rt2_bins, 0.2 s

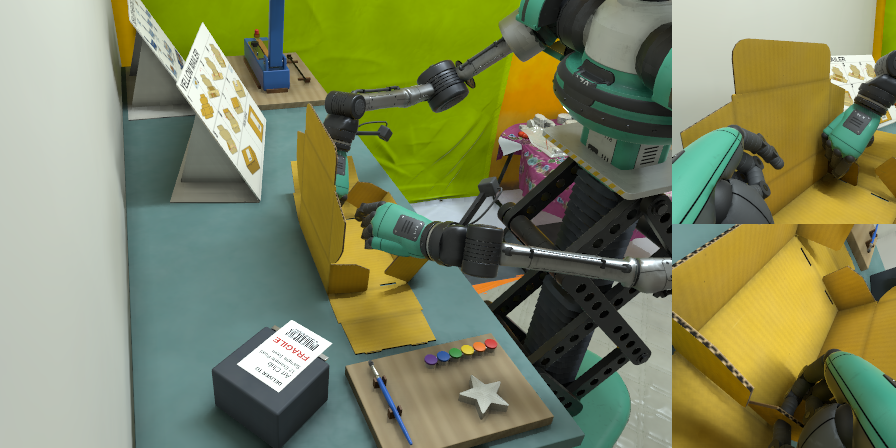R 578 -110 29, 33 -25 -91, 9 97 -24, 0, tips 18 36 106, 20 51 105, 6 45 62, -10 43 56, -22 41 51. L 532 106 125, -4 -72 -69, -81 43 -41, 47, tips 13 -5 124, 15 -89 124, 6 -44 74, -10 -41 66, -21 -39 59. Base. Camera 866 865 689, -26 -79 -56, -96 29 4

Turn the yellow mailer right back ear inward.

0 128 128 128 128 128 128 255 128 128 128 128 128 128 128 128 128 128 128 128 128 128 128 126 136 128 109 145 141 130 128 128 128 128 128 128 128 128 128 128 128 128 128 128 128 128 128 128
